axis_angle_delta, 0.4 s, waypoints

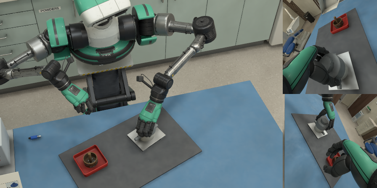R 449 -157 1029, 1 0 -100, 64 77 1, 28, tips 15 25 125, 24 68 126, 6 68 125, -10 40 66, -21 39 60. L 536 89 939, 0 0 -100, -67 74 0, 74, tips 15 0 126, 22 -90 125, 3 -90 126, -13 -83 122, -27 -84 110. Base. Camera 1546 -167 2294, -65 15 -74, 24 97 -1

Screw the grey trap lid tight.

right position: 0.0 0.0 0.0; gripper: 2.8; thumb: 0.0 0.0 0.0; middle: 0.0 0.0 0.0; ring: 0.0 0.0 -0.1; little: 0.1 0.0 0.0
left position: 0.0 0.2 -0.4; rotation: -0.01 0.00 -1.00 42.8; gripper: 5.9; thumb: -0.1 -3.9 -0.2; index: -0.2 2.9 -0.3; middle: 0.1 1.7 -0.3; ring: 0.0 0.2 0.0; little: -0.1 -0.4 -0.1
